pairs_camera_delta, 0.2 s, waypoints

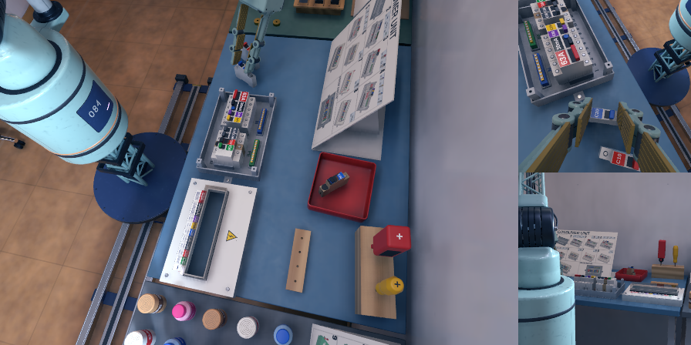R -49 -343 935, -25 70 67, -74 -59 34, 44. Camera 794, -10 -41 -91

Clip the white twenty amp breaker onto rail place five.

position x=+0 y=-1 z=-2 rotation rx=+0.1 ry=+0.0 rz=+0.0 grip=-9
